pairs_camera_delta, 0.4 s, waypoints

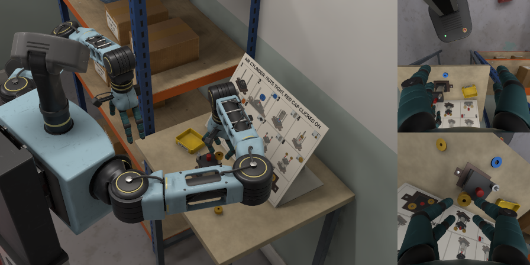R 72 48 1562, 4 67 74, -86 -35 36, 36, tips 19 -26 131, 19 26 131, -19 25 131, -19 -24 131. L -209 -27 1503, -1 72 69, -48 -61 63, 112, tips 19 66 131, 19 -66 131, -19 -66 131, -19 66 131. Base. Camera 1255, 1 -72 -69

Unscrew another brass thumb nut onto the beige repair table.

R: position x=+8 y=+11 z=-11 rotation rx=-0.4 ry=+45.5 rz=+44.0 grip=-1 thumb thumb_x=+0 thumb_y=+0 thumb_z=+0 index index_x=+0 index_y=+0 index_z=+0 middle middle_x=+0 middle_y=+1 middle_z=+0 ring ring_x=+0 ring_y=+0 ring_z=+0 | L: position x=+0 y=+0 z=+0 rotation rx=+0.0 ry=-0.6 rz=-0.1 | base forward=+0 left=+0 turn_left=+0.0
